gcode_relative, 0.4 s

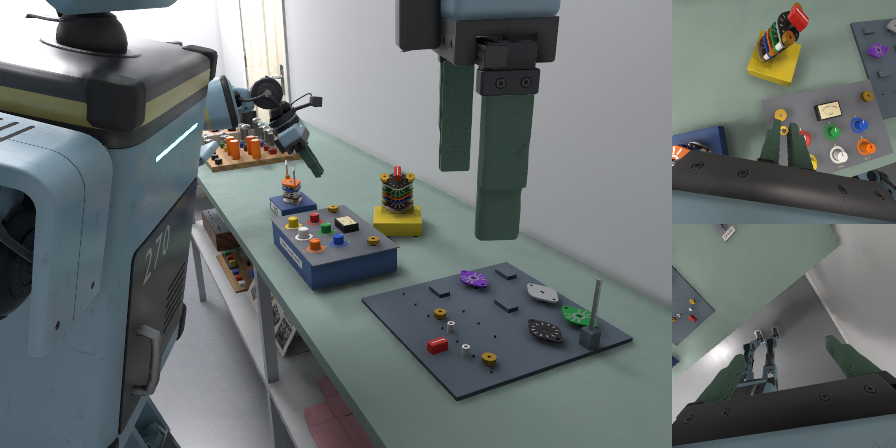R 397 -313 441, 0 0 -100, 0 -100 0, 110. L 245 629 171, 50 -1 -86, -1 -100 1, 11. Base. Camera 325 -639 547, -3 93 -37, 100 2 -4

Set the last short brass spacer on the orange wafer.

T2 G91 G1 X-50.0 Y83.1 Z8.2 A-0.1 B-0.2 C15.1 S8.1
